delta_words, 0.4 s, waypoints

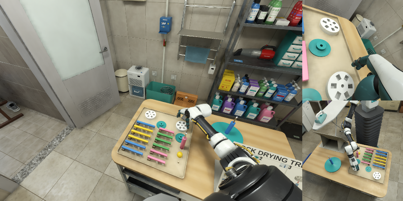R 217 717 580, 0 100 -1, -42 0 91, 94, tips 15 -8 124, 24 101 125, 6 101 125, -10 40 66, -21 39 60. Base. Head -30 42. Camera 790, 0 67 74, 100 0 0

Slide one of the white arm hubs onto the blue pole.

R right 1 down 45 tipaway 0t500500500i500500500m500500500r500500500l500500500 B500500500
